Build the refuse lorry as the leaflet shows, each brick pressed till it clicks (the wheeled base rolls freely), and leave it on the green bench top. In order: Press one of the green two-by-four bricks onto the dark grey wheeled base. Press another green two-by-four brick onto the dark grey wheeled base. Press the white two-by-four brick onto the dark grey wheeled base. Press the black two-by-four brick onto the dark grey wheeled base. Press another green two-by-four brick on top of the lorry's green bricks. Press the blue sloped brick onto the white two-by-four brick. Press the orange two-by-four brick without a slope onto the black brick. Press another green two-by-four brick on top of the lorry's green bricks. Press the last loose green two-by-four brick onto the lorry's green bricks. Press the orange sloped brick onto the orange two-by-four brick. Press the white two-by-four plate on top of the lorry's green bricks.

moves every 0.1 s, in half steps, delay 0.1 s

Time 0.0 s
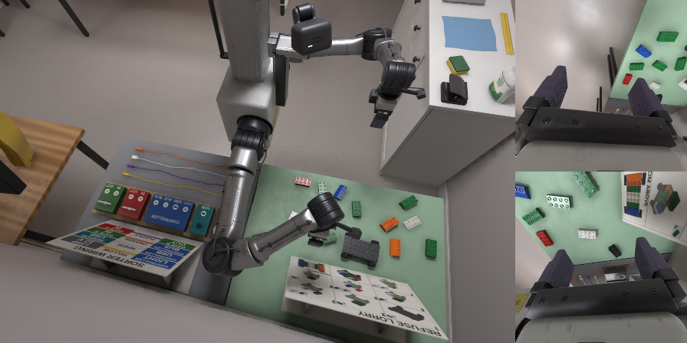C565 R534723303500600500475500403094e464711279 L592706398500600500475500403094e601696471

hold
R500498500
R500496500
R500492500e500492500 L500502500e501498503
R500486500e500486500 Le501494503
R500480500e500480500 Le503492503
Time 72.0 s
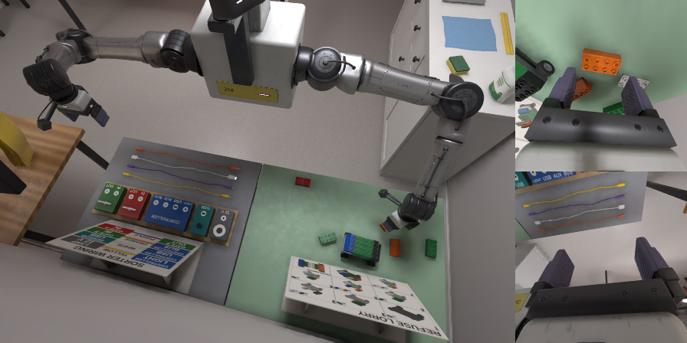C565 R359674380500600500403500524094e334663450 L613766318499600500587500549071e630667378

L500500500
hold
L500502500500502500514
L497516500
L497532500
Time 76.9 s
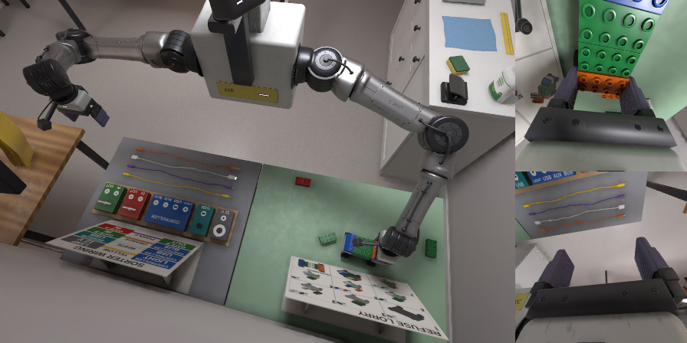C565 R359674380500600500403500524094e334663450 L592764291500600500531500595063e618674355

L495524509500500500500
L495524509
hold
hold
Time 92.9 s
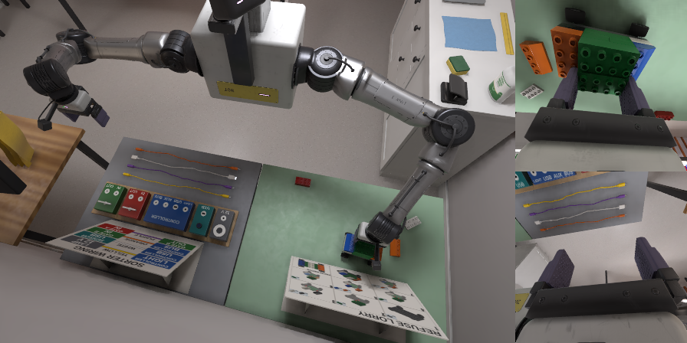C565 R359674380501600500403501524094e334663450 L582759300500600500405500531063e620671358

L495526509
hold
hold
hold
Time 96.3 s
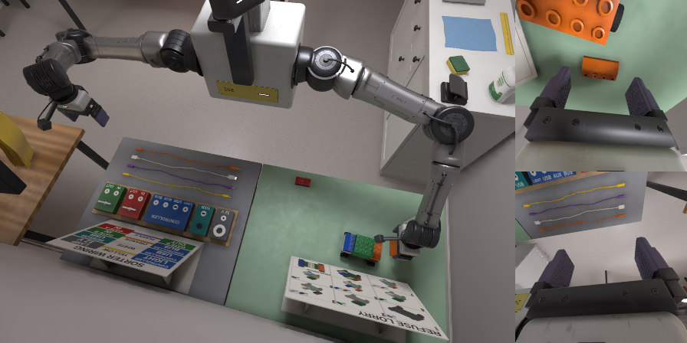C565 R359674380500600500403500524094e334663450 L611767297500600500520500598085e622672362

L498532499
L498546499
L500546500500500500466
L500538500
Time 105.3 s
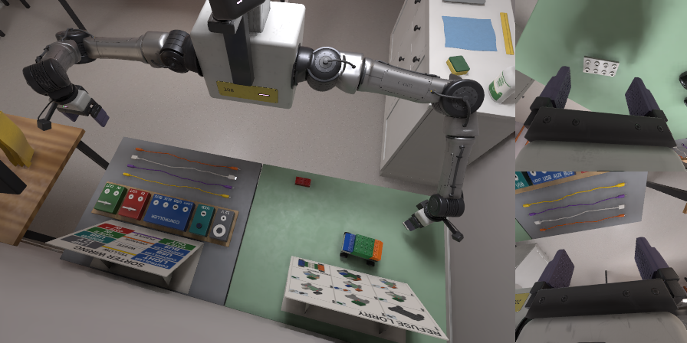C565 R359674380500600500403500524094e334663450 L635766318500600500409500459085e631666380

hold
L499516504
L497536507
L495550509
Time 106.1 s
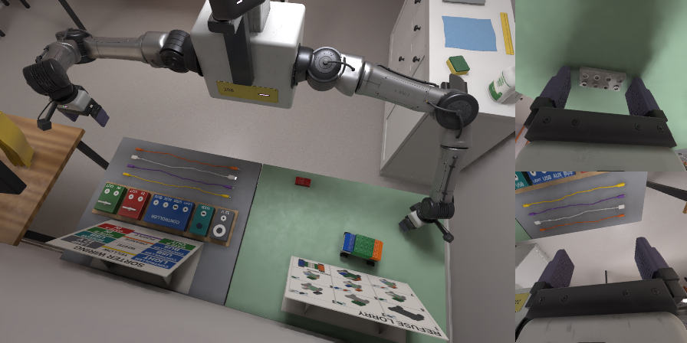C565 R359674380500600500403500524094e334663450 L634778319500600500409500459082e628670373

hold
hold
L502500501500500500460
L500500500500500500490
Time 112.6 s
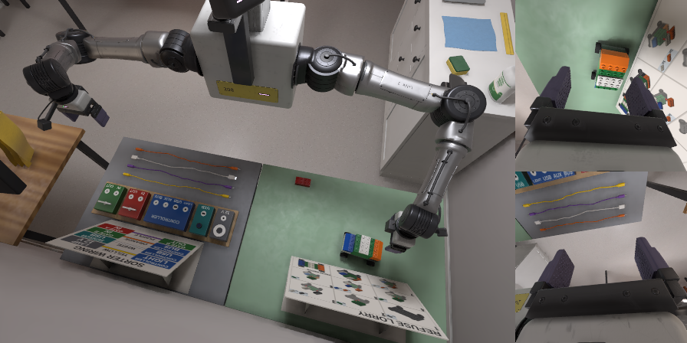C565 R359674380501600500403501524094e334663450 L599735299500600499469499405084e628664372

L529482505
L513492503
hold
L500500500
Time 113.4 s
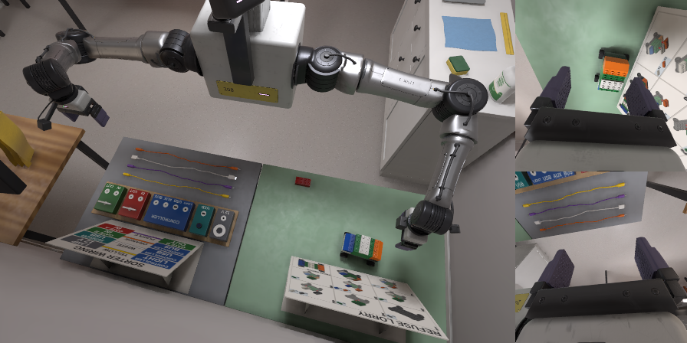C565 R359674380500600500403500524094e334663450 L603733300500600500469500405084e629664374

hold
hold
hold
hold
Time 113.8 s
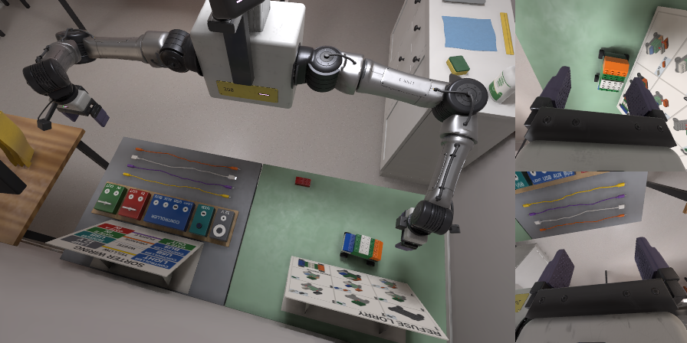C565 R359674380500600500403500524094e334663450 L603733300500600500469500405084e629664374

done
